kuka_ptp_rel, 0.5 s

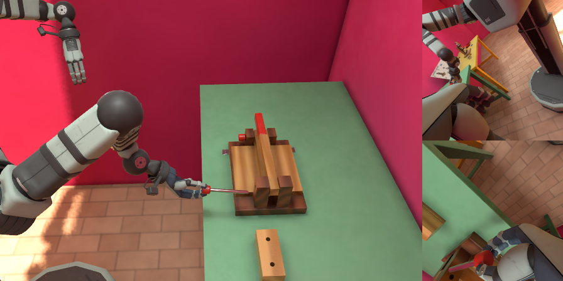R joints 125 19 29 124 70 32 -121, 491 -337 110, 69 -73 -5, 6 13 -99, 16, tips 12 24 104, 20 53 105, 6 53 105, -8 36 47. L joints 141 26 -4 81 -49 -78 -80, 462 262 217, -6 3 -100, 37 93 0, 73, tips 12 4 105, 18 -82 106, 3 -82 106, -11 -83 102. Torso joints 731. Base. Camera 80 -795 892, 50 52 -70, 71 -70 -1

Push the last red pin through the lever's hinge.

R: PTP_REL {A1 -1.60, A2 -3.04, A3 -1.83, A4 -0.62, A5 -0.32, A6 2.64, A7 -0.52}
R: GRIP(1.7)
L: PTP_REL {A1 0.06, A2 0.05, A3 0.06, A4 -0.02, A5 0.02, A6 -0.09, A7 0.06}
L: GRIP(73.2)
